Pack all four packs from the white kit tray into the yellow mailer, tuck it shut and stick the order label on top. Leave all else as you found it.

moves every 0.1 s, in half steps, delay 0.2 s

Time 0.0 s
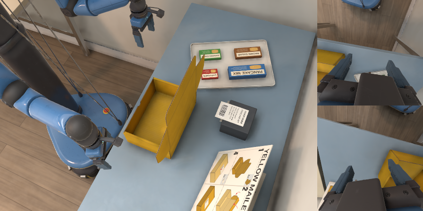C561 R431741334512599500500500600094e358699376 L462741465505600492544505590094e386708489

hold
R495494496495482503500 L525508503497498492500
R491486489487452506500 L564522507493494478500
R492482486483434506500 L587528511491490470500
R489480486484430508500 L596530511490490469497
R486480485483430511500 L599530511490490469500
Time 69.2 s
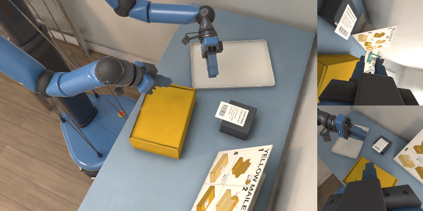C561 R490696379559574532552495415000e393692379 L532720398506529405512405471029e453694473

hold
hold
R497498502
hold
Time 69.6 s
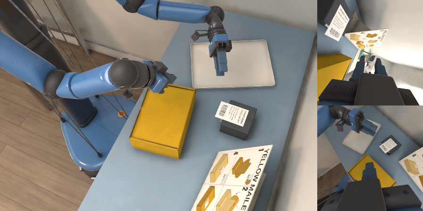C561 R492693378550577540561501421000e397689377 L535719398504524403516404477029e455693472

L504504499
R506502501
hold
hold
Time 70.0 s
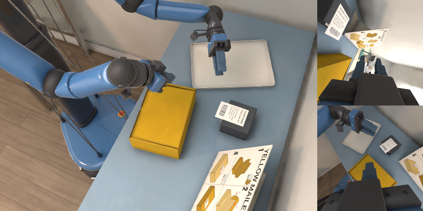C561 R491693379551577540561501421000e397689377 L535719398505524403516404477029e455692472

R496498501
hold
R500504500 L500502500
R502512499e500512500 L502512499e500512500
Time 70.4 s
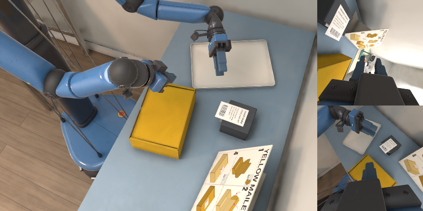C561 R492693379551577540561500421000e397689377 L535719398505524403516404477029e455692472

R500524500e500526500 L502526499e500528500
R500536500e500538500 L500538500e498540501
R500546500e498544501 L500546500e500542500
R500554500e494546502 L498554501e502542499
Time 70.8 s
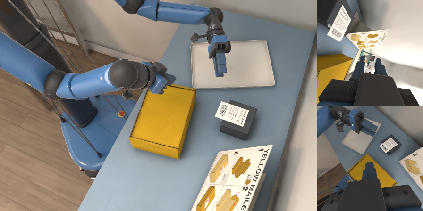C561 R491697379551577540561501421000e397694377 L535723398505524403516404477029e455698472

R498550501e496544501 L498548501e500540500
R498540501e498540501 L500540500e500540500
R500538500e500540500 L500538500e500540500
R500538500e500540500 L500538500e500540500
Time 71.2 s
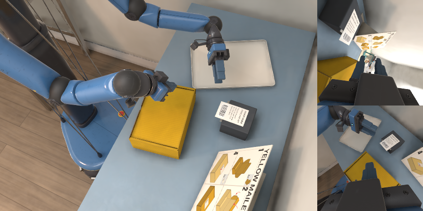C561 R492707379551577540561501421000e396702377 L535733398505524403516404477029e455704472

R500538500e500540500 L500540500e500540500
R500538500e500540500 L500538500e500542500
R500540500e500540500 L499538498e498542501
R500538500e500540500 L497540500e498542501
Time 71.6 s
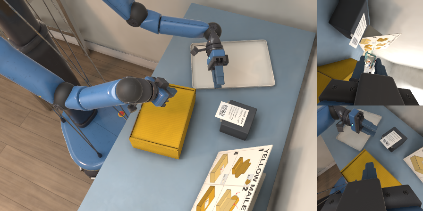C561 R492717379551577540561500421000e396713377 L535743398505524403516404477029e455716472

R498538501e500540500 L498540501e498540501
R498536501e500540500 L500536500e500540500
R500534500e502538499 L500532500e498542501
R499524498e506532498 L500522500e498538501
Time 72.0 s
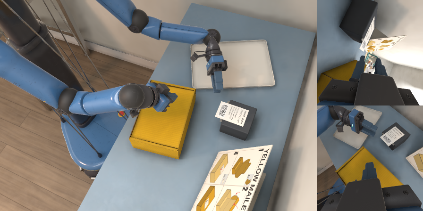C561 R492726379551577540561501421000e396722377 L535752398505524403516404477029e455725472

L500510500e498522501
hold
L498500501
hold
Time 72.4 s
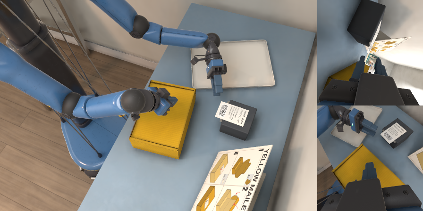C561 R492730379551577540561501421000e397726377 L535756398505524403516404477029e455730472

hold
L500506477
L500510457
L501510454
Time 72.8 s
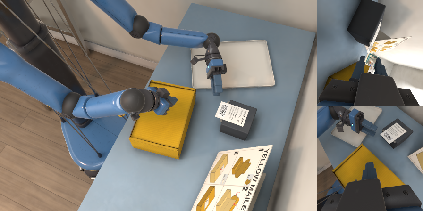C561 R491730379551577540561500421000e397726377 L535756398505524403516404477029e455730472

R500500500 L501510462
L502508466
L500506470499500498471
L500500483
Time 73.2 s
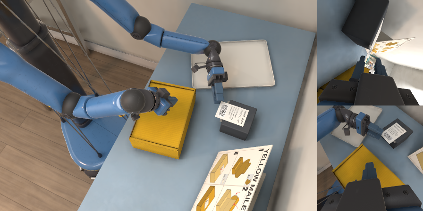C561 R492730378551577540561501421000e397726377 L535758389504524403516404477029e457727468

L499498496
L500494500
L502490499
L500492497
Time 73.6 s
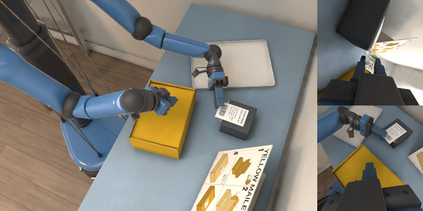C561 R492730379551577540561500421000e397726377 L535759385505523403516404478011e458726466

L500494497
hold
hold
hold
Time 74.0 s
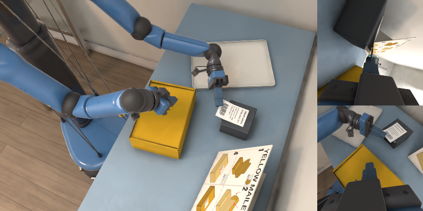C561 R492730379551577540561500421000e397726377 L535757385505523403515404478000e458726466

hold
hold
hold
L500498503
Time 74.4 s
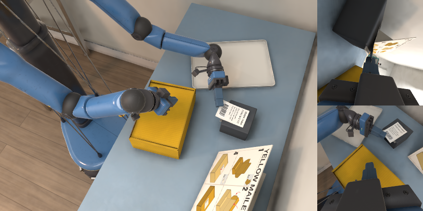C561 R492730379551577540561500421000e397726377 L535757385505523403515404478000e458726466

hold
L498498501
hold
hold
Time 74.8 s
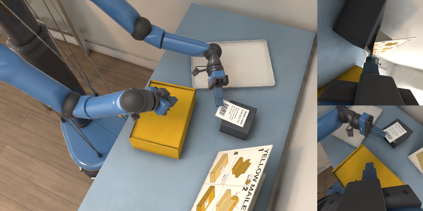C561 R492730379551577540561501421000e397726377 L535757385505523403515404478000e458726466

L500482500
L502466499
L503460498
L502460499
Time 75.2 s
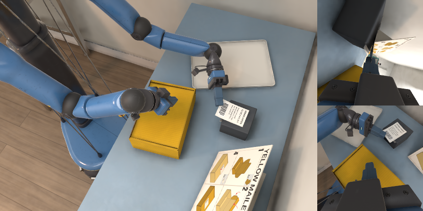C561 R492730379551577540561501421000e397726377 L535754385505523403515404478000e457727466

L502458499
L499460498
L479462498499496498500
L454468499499494496500
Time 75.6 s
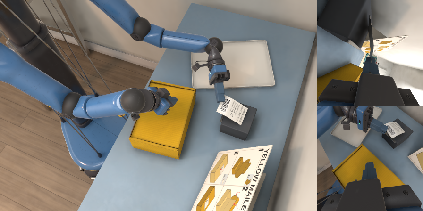C561 R492730379551577540561501421000e397726377 L536745385505524403515404477000e457727466

L428480501498492494500
L414488502497490492500
L406492501497490492500
L404492502495490494500
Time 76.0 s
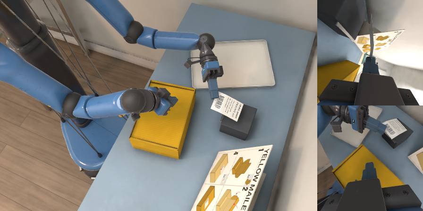C561 R492730379551577540561501421000e397726377 L527740385510523403514403478000e446734469

R500500500 L405494503495490494500
L406494505496492495500
L406492505496494495500
L405492506496494498500
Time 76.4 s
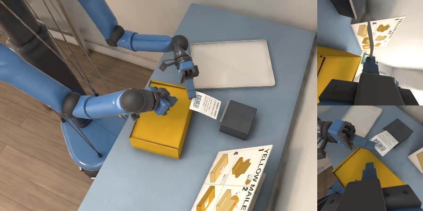C561 R492730379551577540561501421000e397726377 L503738385520520404510402482000e419744476

L404494505497496502500
L404496499496500505500
L408498491496502508500
L419502485496504511500
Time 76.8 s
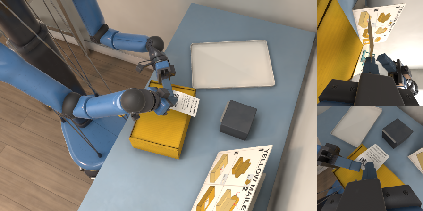C561 R491730379551577540561501421000e397726377 L482737386524518405510402484000e401746486

L452502489
L485500496
hold
L502500499500502500500
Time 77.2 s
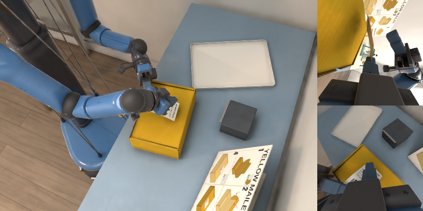C561 R491730379551577540561500421000e397726377 L468737384521517404515402486000e396745490

hold
hold
R499524498 L500512500505500506500
R498548497 L500524500508500511500
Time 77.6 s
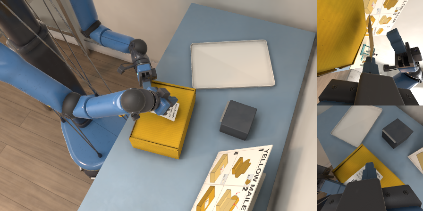C561 R492730379551577540561501421000e397726377 L468737384521517404515402486000e396745490

R498558497500498500500 L500528497510500513500
R498556497499498498500 L500528497510502513500
R495556496 L500526497508502514500
R495552496 L500524500510500513500
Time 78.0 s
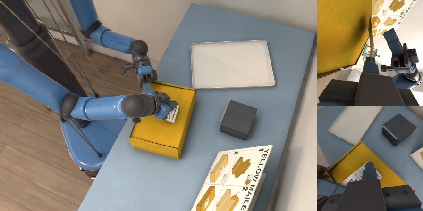C561 R491740378550577540562500421000e392730378 L468742384519524405523405480000e398745489

R499540498 L500516500506500508500
R500530500
R500524500
R500518500
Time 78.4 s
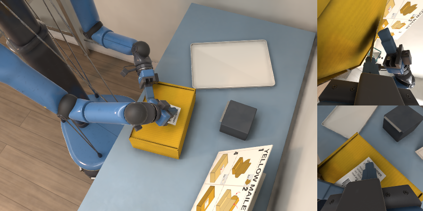C561 R491750377551576540562500421000e389732379 L468746383516530406530408476000e399745488

R500514500
hold
hold
hold
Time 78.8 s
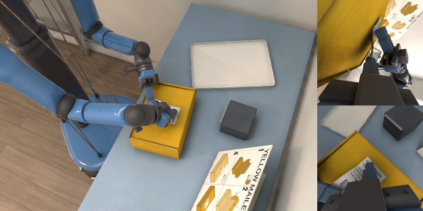C561 R491752378551576540562499422000e389732379 L469746383516530406530408476000e399745488

hold
L498494501500500500512
L497490500
hold
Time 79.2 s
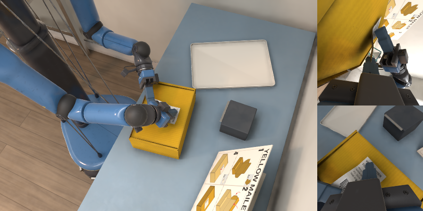C561 R491752378551576540562500422000e389732379 L469746383516530406530408476000e399745488

L495492504
R502514499498500501500 L490486520
L488484537
L488480541
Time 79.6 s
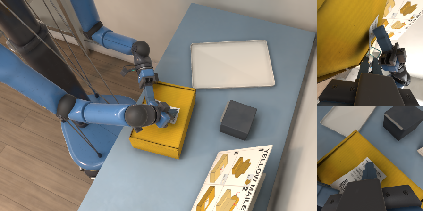C561 R490752378551576540562500422000e389732379 L468745384516530406530408476012e399745488

R500508500 L490474537502502503513
R496494501 L492458533504500509500
R486480505 L493442530505500516515
R464480512 L492430526506500521500
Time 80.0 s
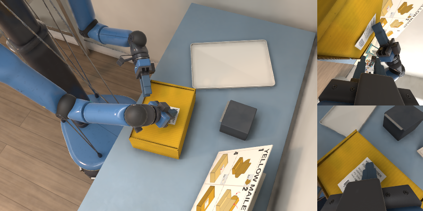C561 R490752378551576540562499422000e389732379 L465739393515531406532409475025e394745491

R446496518 L492426526506500521500
R460512513 L495452516505500514500
R484520505 L498484504
R497520500
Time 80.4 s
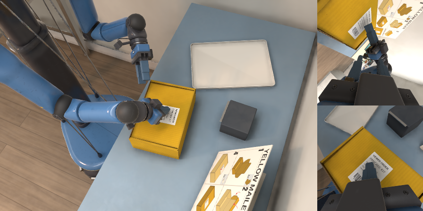C561 R482751380551577539562499421000e382736381 L463724399510537408545416471040e399746487

R502516499
hold
R502512499
hold
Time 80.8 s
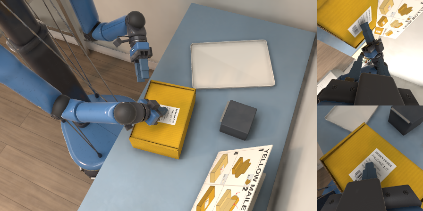C561 R481753380551576540562499422000e381737382 L463724399510538408545416471040e399745486

R500510500
R496494501
R488480504
R467480510
R449496516
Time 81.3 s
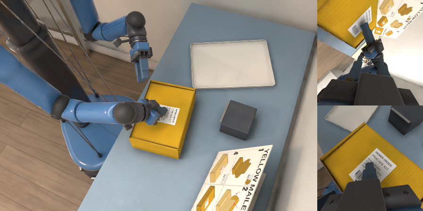C561 R480752381551576540562500422000e380737382 L463724399510538408545416471040e399746486

R461512512
R484520505
R498522501
R502518499
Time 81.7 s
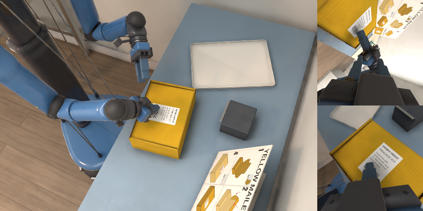C561 R472752383551577539562499422000e374740384 L463724399510537408545416471040e399746486

R500514500
hold
hold
hold
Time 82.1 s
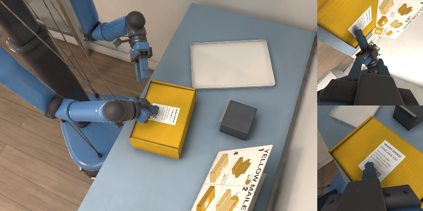C561 R472753383552576540562499422000e373740384 L463724399510537408545416471040e399745487

hold
hold
hold
L505500496
L506500495
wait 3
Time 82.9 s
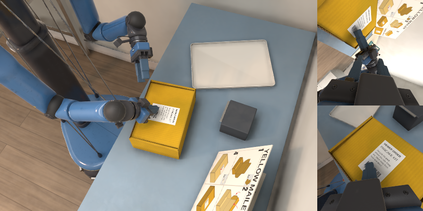C561 R472753383552576540562499422000e373740384 L464724399510537408545416471040e400746486

R508494497
R518476494
R543468488
R564480482
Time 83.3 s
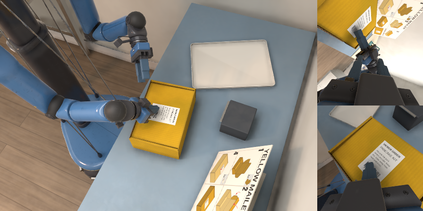C561 R474751382551576540562500422000e376739383 L464724398510538408545416471040e400746486

R572496479
R567508480
R545518486
R518522494
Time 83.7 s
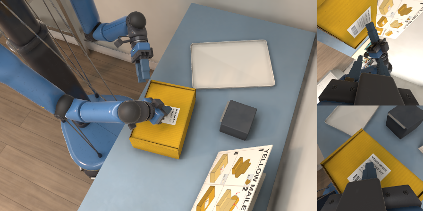C561 R487749379550577540562500422000e386734380 L464724398510538408545416471040e400746486

R503518498
R500512500
hold
hold
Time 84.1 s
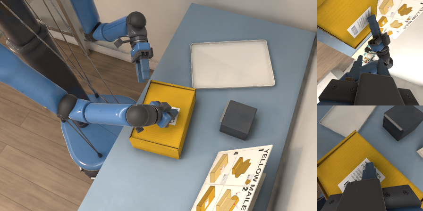C561 R491752377551576540562499422000e390731379 L464724399510537408545416471040e400746486

hold
hold
hold
R492474493
R482438483500500503521
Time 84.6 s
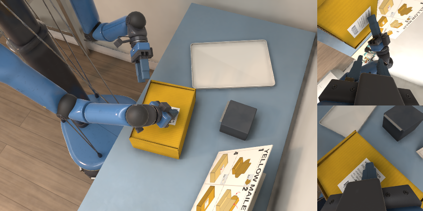C561 R491752377551576540562499422000e389732379 L464724399510538408545416471040e400746486

R472420469500500500500
R459426458500500500540
R455428456500500500540
R459434458500500500537
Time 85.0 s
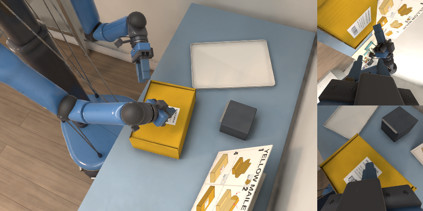C561 R487740372551577539562499421006e390730375 L464724398510538408545416471040e400746486

R475460474
R493486490501498502500
hold
hold
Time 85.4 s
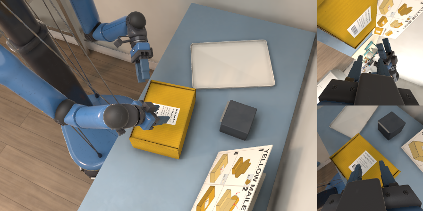C561 R480729365551577539562499421050e391729371 L464724398510538408545416471040e400746486

hold
hold
R497500500
R497500500
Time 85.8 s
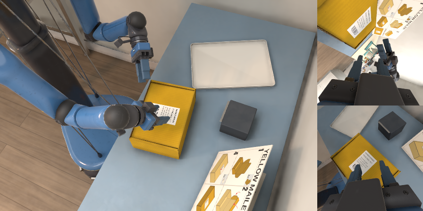C561 R480729365550577540562500422050e391728371 L464724398510538408545416471040e400746486

hold
hold
hold
hold
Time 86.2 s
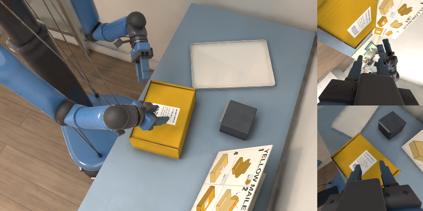C561 R480729365550577540562500422050e391729371 L464724398510538408545416471040e400746486

hold
hold
hold
hold
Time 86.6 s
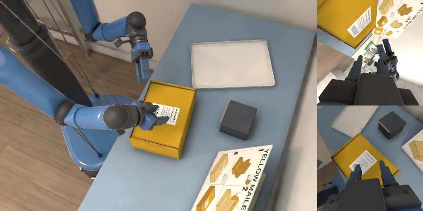C561 R480729365550577540562500422050e391729371 L464724398510538408545416471040e400746486

hold
hold
hold
hold
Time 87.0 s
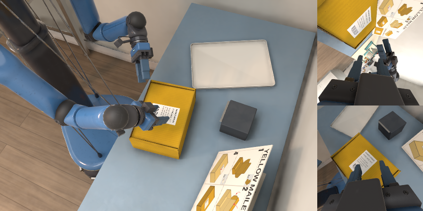C561 R480729365550577540562500422050e391729371 L464724398510538408545416471040e400746486

done
